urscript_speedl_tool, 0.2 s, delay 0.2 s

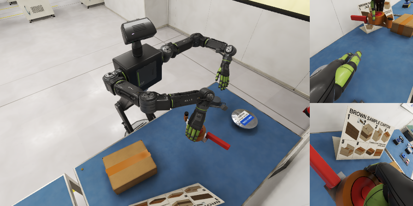R 212 796 489, 3 100 8, -46 8 -88, 96, tips 15 -16 122, 21 107 124, 4 106 125, -13 101 122, -28 101 104. L 409 787 913, -45 89 5, -7 -9 99, 29, tips 55 -104 74, 27 -143 96, 5 -153 102, -18 -145 98, -40 -123 85. Base. Camera 1851, -2 75 66, 100 3 0

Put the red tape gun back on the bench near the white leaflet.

speedl(in_tool([0.000, 0.002, 0.000, 0.00, 0.00, 0.00]), a=5) # right
rq_move(11) # right
set_thumb([0.000, 0.000, 0.000]) # right
set_index([0.000, 0.000, 0.000]) # right
set_middle([0.000, 0.000, 0.000]) # right
set_ring([0.000, 0.000, 0.000]) # right
set_little([0.000, 0.000, 0.000]) # right
speedl(in_tool([0.002, -0.002, 0.000, 0.00, 0.00, 0.00]), a=5) # left
rq_move(178) # left
set_thumb([0.000, 0.000, 0.000]) # left
set_index([0.000, 0.000, 0.000]) # left
set_middle([0.000, 0.000, 0.000]) # left
set_ring([0.000, 0.000, 0.000]) # left
set_little([0.000, 0.000, 0.000]) # left
set_base([0.036, 0.063, -0.04])
